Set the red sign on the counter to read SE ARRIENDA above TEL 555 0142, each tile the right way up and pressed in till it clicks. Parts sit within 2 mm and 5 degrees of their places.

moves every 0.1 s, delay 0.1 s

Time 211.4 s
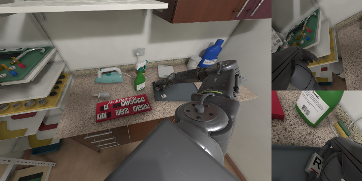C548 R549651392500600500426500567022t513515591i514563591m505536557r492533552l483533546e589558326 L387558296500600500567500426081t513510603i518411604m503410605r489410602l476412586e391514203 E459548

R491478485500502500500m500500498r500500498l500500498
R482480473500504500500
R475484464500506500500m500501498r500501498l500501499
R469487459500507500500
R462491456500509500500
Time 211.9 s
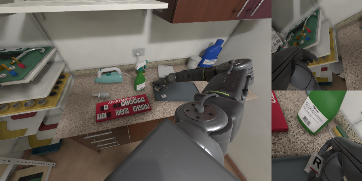C548 R544644385501600500428501570022t514515591i514563592m505537554r492534549l482533544e594554321 L387557296500600500567500426081t513510603i518411604m503410605r489410602l476412586e391514203 E459548

R457495454500510501500
R452498453501511501500
R448498454501512501500r500501499l500501499
R445498457501512501500
R442498461501512501500
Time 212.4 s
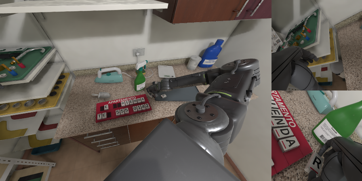C548 R527642366501600500439501579022t514515591i514563592m505537553r492534548l482534543e595553320 L387557296500600500567500426081t513510603i518411604m503410605r489410602l476412586e391514203 E459548

R441499465500512501500
R440499469500512501500e455521537
R439499474500512500500r499501499e446523538
R437499479500512500500e436521538
R436500485500512500500e429521534
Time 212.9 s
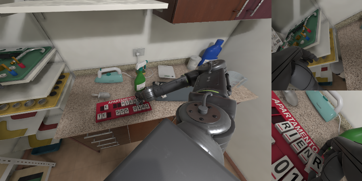C548 R502642351500600500454500589022t514515591i514563592m505537553r492535547l482535543e580562333 L387558296500600500567500426081t513510603i518411604m503410605r489410602l476412586e392514203 E459548

R434501490500512500500
R437503494500511500500
R443506497500510500500
R455507500500508500500
R467507501500506500500e460506504
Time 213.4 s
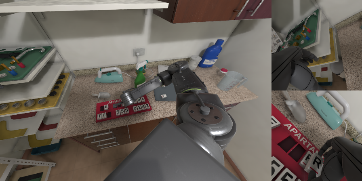C548 R476643347500600500469500595022t514515591i514563592m505537553r491536547l482535543e551570344 L387557296500600500567500426081t513510603i518411604m503410605r489410602l476412586e392514203 E459548

R481504501e473501502
R491502500e484499501
R498500500
hold
hold
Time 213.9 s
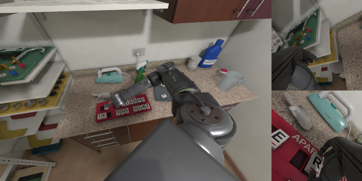C548 R467645347500600500474500597022t514515591i514563592m505537553r491536547l482535543e540572345 L388558296500600500567500426081t513510603i518411604m503410605r489410602l476412586e392514203 E459548

hold
hold
hold
R502500500
hold
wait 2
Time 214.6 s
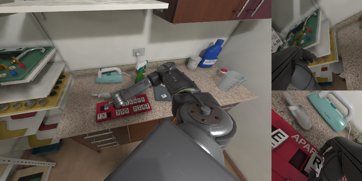C548 R467645348500600500474500597022t514515591i514563592m505537553r491536547l482535543e541572345 L388558296500600500567500426081t513510603i518411604m503410605r489410602l476412586e392514203 E459548

hold
R501503499
R501507498
R501509498
R501509499501501500500
R501508500
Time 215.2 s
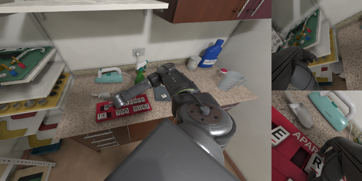C548 R467648348500600500474500597022t514515591i514563592m505537553r491536547l482535543e540573344 L387557296500600500567500426081t513510603i518411604m503410605r489410602l476412586e392514203 E459548

R501508499
R501508499
R501507499
R501506499
hold
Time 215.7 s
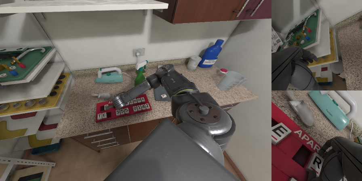C548 R467650348500600500475500597022t514515590i514563591m505537553r491536547l482535543e540574344 L387557296500600500567500426081t513510603i518411604m503410605r489410602l476412586e392514203 E459548

hold
hold
R501502499t500508499i501491498
R501499499t501500500i500499500
R501498500t500499500i500501500
Rt500498500i500502500
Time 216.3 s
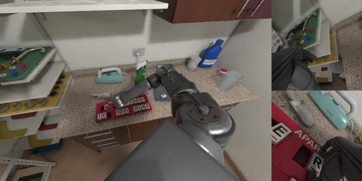C548 R467650348501600500475500597024t514515590i514564592m505537553r491536547l482535543e540574344 L387558296500600500567500426081t513510603i518411604m503410605r489410602l476412586e392514203 E459548

R501497499t499497500i500502500
R501496499t499497500i500503500
R501489499t499494501i499505500m500499504r500499503l500499503
R502483499t500497501m500499506e503489503
R509479496500502501500m500499506r500499506l501498505e506483504
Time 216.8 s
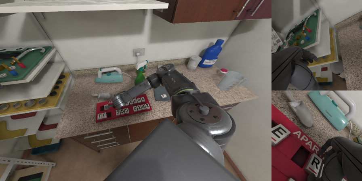C548 R467648348500600501475500597031t513509591i514569592m505537555r491535548l482535544e540574344 L388557296500600500567500426081t513510603i518411604m503410605r489410602l476412586e392514203 E459548

R519480493500504500500m500500505r500500504l500500503e511480504
R534485489500508500500m500500504r500500502e515475504
R546492488500511500500r500500502l500500501e516469504
R556497489500514500500e517465503
R561499492499515500500e519466500
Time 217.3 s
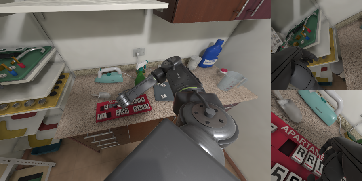C548 R479642345499600501484499599032t513509592i513570592m505536562r491534553l481534548e545565346 L388557296500600500567500426081t513510603i518411604m503410605r489410602l476412586e392514203 E459548

R563499497499516499500r500500501l501500501e528472497
R563500501499517499500r500500501e536481493
R562500507500517499500
R561500512500517499500l500500501
R559500518500516499500r500499501e561507473
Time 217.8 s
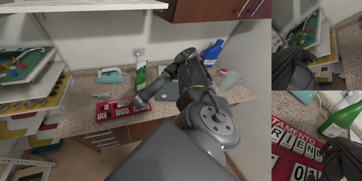C548 R504642345499600500507500600032t513509592i513570592m505536562r491534555l482533549e559555344 L387558296500600500567500426081t513510603i518411604m503410605r489410602l476412586e392514203 E459548

R558500523500516500500l500499501e562511466
R557500529500516500500e557509464
R557500535500516499500e546504466
R555499541500516499500
R554499546501516499500
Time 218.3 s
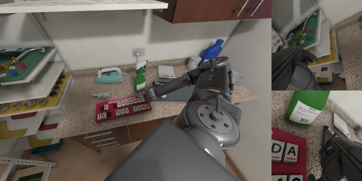C548 R528642357500600499530501595032t513509592i513570592m505536562r491533556l482533550e583557331 L387557296500600500567500426081t513510603i518411604m503410605r489410602l476412586e391514203 E459548

R552502552501516500500
R551504557501516500500
R550507563501516500500
R548507567501516500500
R543508566501515500500
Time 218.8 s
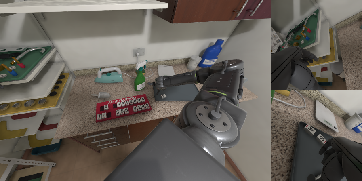C548 R550644381500600499552501586032t513509592i513570592m505536562r491533556l482533550e590557325 L387557296500600500567500426081t513510603i518411604m503410605r489410602l476412586e391514203 E459548

R536509560501513499500
R526509547501510499500
R516507533501506499500
R508504518501503500500
hold
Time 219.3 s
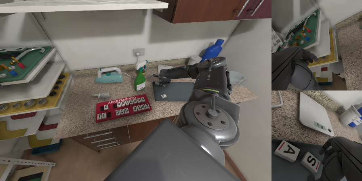C548 R563647402500600499564501576032t513509592i513570592m505536562r491533556l482533550e582558332 L387557296500600500567500426081t513510603i518411604m503410605r489410602l476412586e392514202 E459548

hold
hold
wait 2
R499499499
R499499499
R498499498
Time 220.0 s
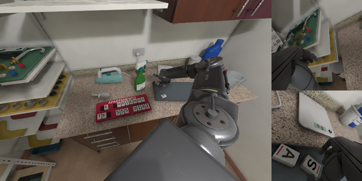C548 R563648404500600500565500576032t513509592i513570592m505536562r491533556l482533550e580559333 L387557296500600500567500426081t513510603i518411604m503410605r489410602l476412586e392514203 E459548

hold
hold
hold
R501500499t500502499i500497500
R501501500t500504499i500495500
R501504500t500504499
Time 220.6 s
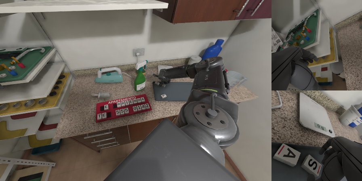C548 R563648404500600500565500576031t513509591i513570592m505536562r491533556l482533550e580559334 L387557296500600500567500426081t513510603i518411604m503410605r489410602l476412586e392514203 E459548

R501507499t500506500i500495500
R501508499i501495500
R500507499i501495500
R499504499i501495500
Rt501501500i501495500
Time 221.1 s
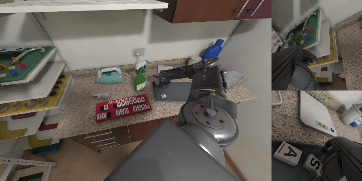C548 R563651404500600500565500576020t513516591i514562592m505536562r491533556l482533550e578560334 L387557296500600500567500426081t513510603i518411604m503410605r489410602l476412586e392514203 E459548

Rt501502500i501495500
Rt500503500i500495500
Rt500504500i500495500
Rt500501499i500499499
Rt501504498i501496497m500500499r500500499l501500499
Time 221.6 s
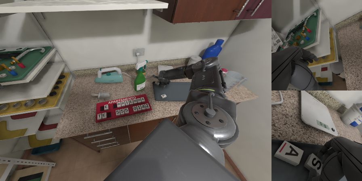C548 R563652404500600500565500576014t514519591i514555592m505536562r491533556l482533550e578560335 L387557296500600500567500426081t513510603i518411604m503410605r489410602l476412586e392514203 E459548

Rt500507497i501493496m500500497r500500497l501500498
Rt500508498i501492497
Rt500508498i501490497m500500497l501500498
Ri502490496m500500497r500500498l501500498
Rr500500498
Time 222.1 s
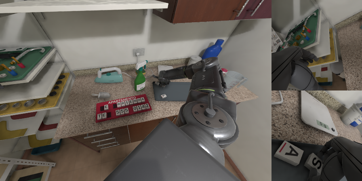C548 R563652404500600500565500576013t514520591i514555592m505536559r491533553l482533548e578560335 L387557296500600500567500426081t513510603i518411604m503410605r489410602l476412586e392514203 E459548

Rm500500497r500500498l500500498
R500498498
R500491498t500508497m500500497r500500498l500500498
R500483497
R496478490501499500500m500501498r500501498l500501498
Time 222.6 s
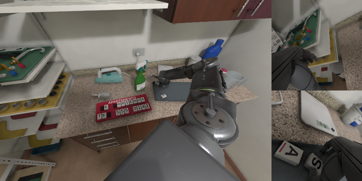C548 R563651404500600500565500576013t514520591i515555592m505536555r492533551l482533546e578560334 L387557296500600500567500426081t513510603i518411604m503410605r489410602l476412586e392514203 E459548

R491479480501497500500
R486485470500493500500
R481491465500490500500
R479497468500488500500m500501500r500501499l500501499
R479500476500487500500
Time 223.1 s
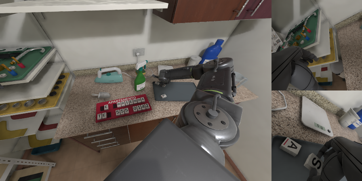C548 R559644396500600500560500580013t514521591i515555592m505537553r492534549l482534544e586557329 L387557296500600500567500426081t513510603i518411604m503410605r489410602l476412586e391514203 E459548

R482502489499487500500
R486504499499488500500
R490505505500491500500r500501499l500501500
R494506506500494500500
R497510504
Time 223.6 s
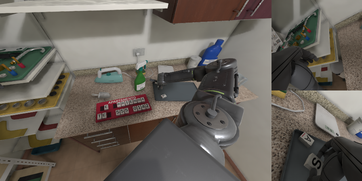C548 R552645392500600500545500589014t514521591i515555592m505538553r492535548l482535543e587557328 L387557296500600500567500426081t513510603i518411604m503410605r489410602l476412586e392514203 E459548

R499514501
R500515499
R500511499
R500506499
hold
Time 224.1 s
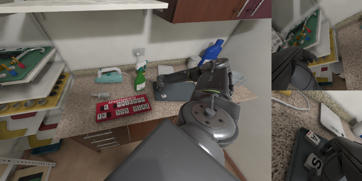C548 R551651393500600500543500590014t514521591i515555592m505538553r492536547l481535543e583559331 L387557296500600500567500426081t513510603i518411604m503410605r489410602l476412586e392514203 E459548

hold
hold
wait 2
Rt500504498i500495498
Rt501500500i500499500
Rt500499500i500501500
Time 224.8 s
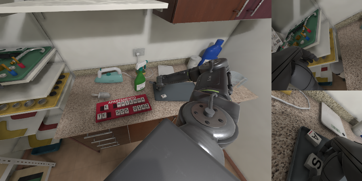C548 R551651393500600500543500590014t514521591i515556592m505538553r492536547l481535543e583559331 L387557296500600500567500426081t513510603i518411604m503410605r489410602l476412586e392514203 E459548

Rt499498500i500502500
Rt499497500i500502500
Rt499497500i500502500
Rt499493499i499509499m500499503r500500502l501498502
Rt499490501i498512499m500498506r500499503l500499502
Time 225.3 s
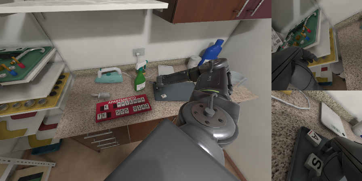C548 R551651393500600500543500590018t513517591i514559592m505538553r492536547l481535543e583559331 L387557296500600500567500426081t513510603i518411604m503410605r489410602l476412586e392514203 E459548

Rt500493500m500498506r500498506l500498505
Rm500500505l500500503
Ri500501500m500500504r500500503l500500502
Rr500500503l501499503
hold
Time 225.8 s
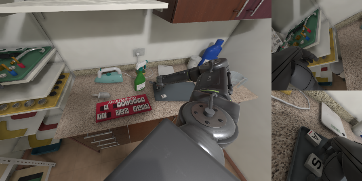C548 R551651393500600500543500590032t513509591i513570591m505536561r492534553l482534547e583559331 L387557296500600500567500426081t513510603i518411604m503410605r489410602l476412586e392514203 E459548

R500498498l500500501
Rl500500501
R500497499
R500493499
R500486499
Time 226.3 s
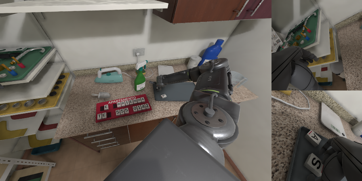C548 R551651393500600500543500590032t513509591i513570592m505536562r492534555l482533550e584559331 L387557296500600500567500426081t513510603i518411604m503410605r489410602l476412586e392514203 E459548

R500480498500497500500
R500478498500493500500
R500480498500486500500
R499483498501478500500
R500488498500471500500
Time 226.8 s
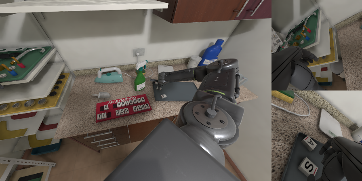C548 R551643393500600500530500595032t513509591i513570592m505536562r492534555l482533550e589557326 L387557296500600500567500426081t513510603i518411604m503410605r489410602l476412586e392514203 E459548

R500492498500467500500
R501496499500464501500
R501498498500463501500
R500499498500462501500
R500499498500463500500
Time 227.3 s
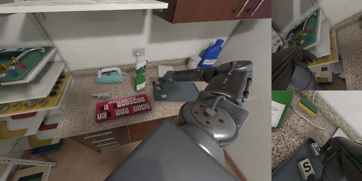C548 R551641393500600499485501599032t513509591i513570592m505536562r492534555l482533550e594555322 L387557296500600500567500426081t513510603i518411604m503410605r489410602l476412586e391514203 E459548

R500500498501464500500
R501502499501466500500
R501504499501467500500
R500506499501467500500
R499506499501466501500
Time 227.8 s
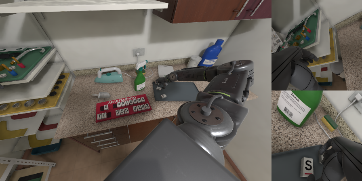C548 R552643393501600499439501579032t513509591i513570592m505536562r492534555l482533550e594555321 L387557296500600500567500426081t513510603i518411604m503410605r489410602l476412586e391514203 E459548

R499507499501467501500
R498508499501470501500
R498508499501477501500
R499508499500485501500
R499505498500492500500
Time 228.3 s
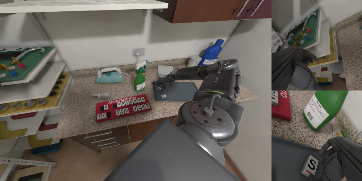C548 R551647393500600500412500547032t513509591i513570592m505536562r492534555l482533550e589558327 L387557296500600500567500426081t513510603i518411604m503410605r489410602l476412586e391514203 E459548

R499502498500496500500
hold
hold
hold
hold
R500506499t500505499i500495500
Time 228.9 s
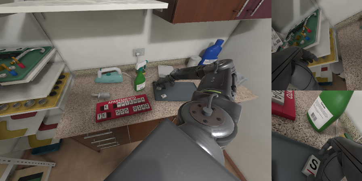C548 R551648393500600500410500543032t513509591i513570592m505536562r492534555l482533550e587558328 L387557296500600500567500426081t513510603i518411604m503410605r489410602l476412586e391514203 E459548

R500511500
R500511499i501495500
R500506499t501504500i501495500
Ri501495500
Rt500501500i500498499
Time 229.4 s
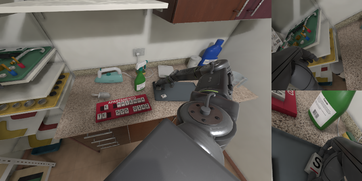C548 R551651393500600500410500543024t514514590i514564592m505536562r492534555l482533550e585560330 L387557296500600500567500426081t513510603i518411604m503410605r489410602l476412586e392514203 E459548

Rt500507499i501492497m500500498r500500498l500500498
Rt500513497i502487495m500500497l501500498
Rt501515497i502486495r500500497
Rt501515496i502485495m500500497l501500498
Rt501516496m500500497r500500498
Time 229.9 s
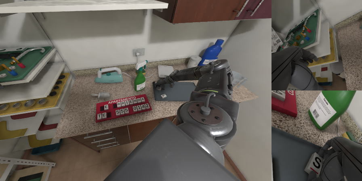C548 R551651393500600500410500543022t513515591i514563591m505536559r492534553l483533548e585560330 L387557296500600500567500426081t513510603i518411604m503410605r489410602l476412586e392514203 E459548

Rr500500498l500500498
R499495499m500500497r500500498l500500498
R499487499
R497480494500501500500m500500498r500500498l500500498
R492477484500503500500
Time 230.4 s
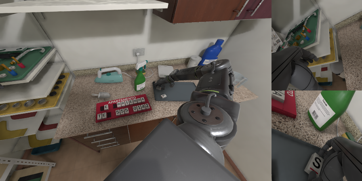C548 R551649393500600500410500543022t513515591i514563591m505536555r492534550l483533545e585559329 L387557296500600499567500426081t513510603i518411604m503410605r489410602l476412586e392514203 E459548

R484480469500505500500m500501498r500501498l500501499
R475483455500508500500
R469486449500509500500
R466491451500510500500
R466495455500509501500t502516495m500501500r499501499l500501499
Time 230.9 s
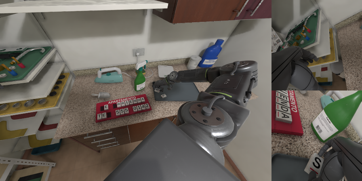C548 R543642379501600500414501551023t513515591i514563591m505537553r492534548l482534544e595555320 L387557296500600500567500426081t513510603i518411604m503410605r489410602l476412586e391514203 E459548

R466498458500509501500
R465499460500508501500
R464498461500509501500
R460499461500510501500
R455499459500512501500
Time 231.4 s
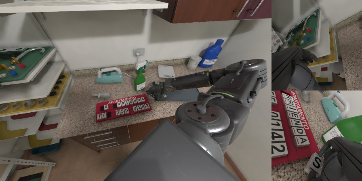C548 R529642361501600499421501561023t514515591i514563591m505538553r491535548l482535543e598552317 L387557296500600499567500426081t513510603i518411604m503410605r489410602l476412586e392514203 E459548

R448499460501513501500
R444498462501514501500
R441498466501514501500
R440498469500514501500
R438499473500513500500e435521545
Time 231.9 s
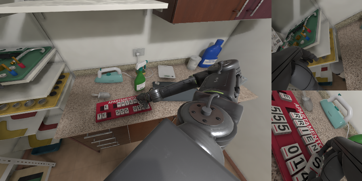C548 R507642346500600500434500575023t514515591i514563591m505538553r491535548l482535543e589558326 L387557296500600500567500426081t513510603i518411604m503410605r489410602l476412586e392514203 E459548

R437499477500513500500e426521542
R434499481500513500500e417517538
R433499485500513500500e413516529
R431498490500513500500e413515520
R429499494500513500500e412508513
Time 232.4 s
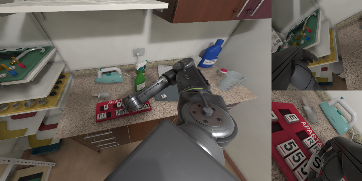C548 R480642337500600500450500587023t514515591i514563591m505538553r491535548l482535543e559566343 L387558296500600500567500426081t513510603i518411604m503410605r489410602l476412586e392514203 E459548

R427500498500513500500e407496506
R425501502500513500500e404483499
R429503506501512500500e409477491
R435505508501511501500e422488484
R448505509501509501500
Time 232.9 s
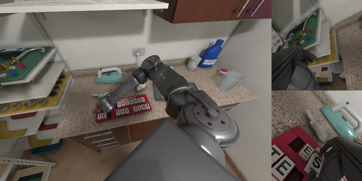C548 R449643337501600499467501594023t514515591i514563591m505538553r491535548l482535543e521564345 L388558296500600500567500426081t513510603i518411604m503410605r489410602l476412586e392514203 E459548

R462505507500506501500
R479504504500504501500
R491502502
hold
hold
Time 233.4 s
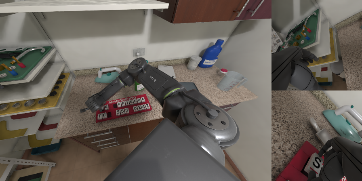C548 R436645340500600500475500597023t514515591i514563591m505538553r491535548l482535543e505564339 L388557296500600500567500426081t513510603i518411604m503410605r489410602l476412586e392514203 E459548

Rt500516495r500501499
hold
hold
hold
R502500500
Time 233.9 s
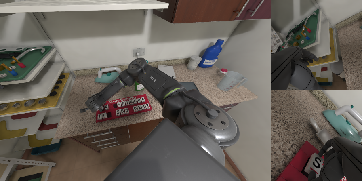C548 R436645340500600500475500597023t513515591i514563591m505538553r491536547l482535543e505564339 L388557296500600500567500426081t513510603i518411604m503410605r489410602l476412586e392514203 E459548

R503500500
R503500500
hold
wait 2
R501503499
R501507499500501500500
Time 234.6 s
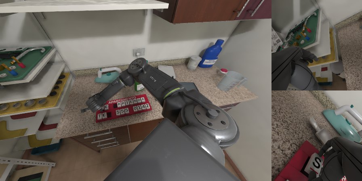C548 R437645340500600500475500597023t513515591i514563591m505538553r491536547l482535543e506564340 L388557296500600500567500426081t513510603i518411604m503410605r489410602l476412586e392514203 E459548

R501509499
R501509499
R500508500
R501508500
R501508499
